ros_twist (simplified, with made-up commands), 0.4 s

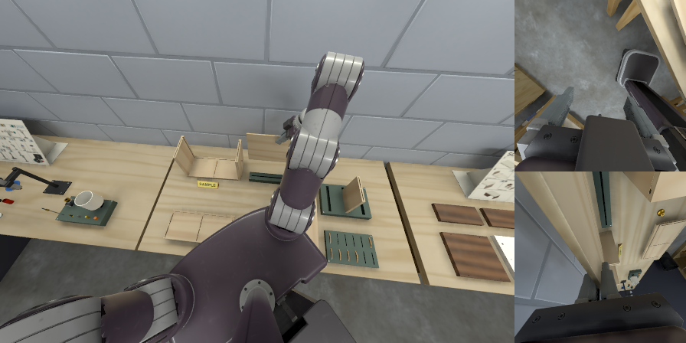R 371 -418 1114, 37 42 -83, -76 65 0, 10. L 104 462 1079, 0 0 -100, 1 -100 0, 94. Base. Head -34 60. Camera -4 -38 1734, 41 -28 -87, -57 -82 0

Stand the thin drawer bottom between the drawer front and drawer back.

right_twist: {linear: {x: 0.158, y: 0.028, z: 0.209}, angular: {x: 0.01, y: 0.01, z: 0.02}}
right_gripper: {position: 0.000}
left_twist: {linear: {x: 0.000, y: 0.000, z: 0.000}, angular: {x: 0.00, y: 0.00, z: 0.00}}
left_gripper: {position: 0.094}
cmd_vel: {linear: {x: 0.000, y: 0.000}, angular: {z: 0.000}}
head: {pan: 0.00, tilt: 0.00}
